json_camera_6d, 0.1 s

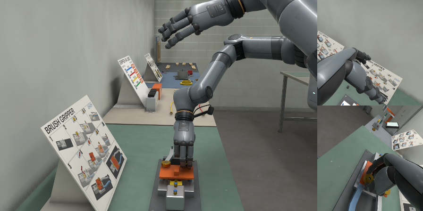R 95 188 1035, 0 97 26, -16 25 -95, 21, tips 16 29 123, 25 68 124, 6 65 124, -13 40 61. L 62 -195 828, -48 37 79, 80 -18 57, 96, tips 17 13 122, 29 -106 123, 6 -107 125, -18 -107 121. Base. Camera 505, 0 -97 -23
{"right": {"position": [0.095, 0.188, 1.035], "rotation": [0.987, 0.038, -0.158, -0.163, 0.253, -0.954], "gripper": 0.021, "thumb": [0.016, 0.029, 0.123], "index": [0.025, 0.068, 0.124], "middle": [0.006, 0.065, 0.124], "ring": [-0.013, 0.040, 0.061]}, "left": {"position": [0.062, -0.195, 0.828], "rotation": [-0.359, -0.909, 0.210, 0.798, -0.183, 0.574], "gripper": 0.096, "thumb": [0.017, 0.013, 0.122], "index": [0.029, -0.106, 0.123], "middle": [0.006, -0.107, 0.125], "ring": [-0.018, -0.107, 0.121]}, "base": [0.000, 0.000, 0.000]}

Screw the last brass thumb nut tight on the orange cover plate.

{"right": {"position": [0.095, 0.188, 1.036], "rotation": [0.914, 0.095, -0.393, -0.405, 0.236, -0.884], "gripper": 0.006, "thumb": [0.020, 0.046, 0.118], "index": [0.024, 0.060, 0.122], "middle": [0.006, 0.058, 0.122], "ring": [-0.013, 0.041, 0.058]}, "left": {"position": [0.062, -0.194, 0.828], "rotation": [-0.360, -0.909, 0.210, 0.798, -0.183, 0.574], "gripper": 0.096, "thumb": [0.017, 0.013, 0.122], "index": [0.029, -0.106, 0.124], "middle": [0.006, -0.107, 0.125], "ring": [-0.018, -0.107, 0.121]}, "base": [0.000, 0.000, 0.000]}
